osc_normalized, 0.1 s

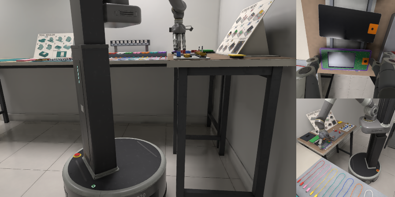R 578 130 880, -1 -1 -100, -58 -81 1, 145, tips 0 -86 177, 30 115 165, 0 82 179, -30 119 162. Base. Camera -380 -998 909, 51 82 -26, 85 -53 -2

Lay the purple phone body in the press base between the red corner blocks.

[-0.006, -0.010, 0.074, 0.000, 0.000, 0.000, -0.71, 0.000, 0.000, 0.000, 0.000, -0.006, 0.007, 0.000, -0.006, -0.004, 0.000, -0.013, 0.012, 0.000, 0.000, 0.000]
